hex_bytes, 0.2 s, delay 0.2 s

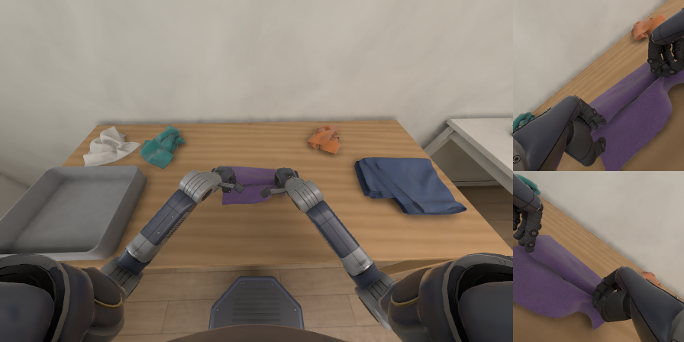R 86 574 377, -10 98 19, -7 -20 98, 0, tips 17 48 121, 21 61 126, 4 55 125, -12 50 122, -27 52 109. L -100 569 372, 11 99 9, -16 10 -98, 21, tips 11 -28 121, 25 -63 129, 2 -65 127, -13 -64 122, -27 -64 110. Base. Head 0 52. Camera 1427, 0 79 62, 100 0 0

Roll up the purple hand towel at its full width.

7FC7F383C800800800FFF8008008008008008008008008008008008008008008007FB81887D7E57E77FFABA8137968077EA84C80180A8667FE80D8628007FF863808800800800800800
